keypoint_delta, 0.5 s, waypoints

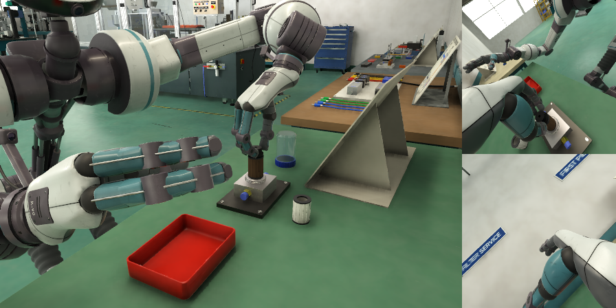R -49 142 337, 92 -5 39, 34 -40 -85, 119, tips 21 -13 152, 30 130 154, 6 130 155. L 52 266 720, 0 100 -1, 71 0 70, 25, tips 21 -35 153, 34 -81 155, 9 -81 154. Camera 393, -1 37 93, 100 2 0

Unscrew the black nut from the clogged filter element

R500500499499500501499500501 L500500497486500484509500522t501490498i499506499m500506499
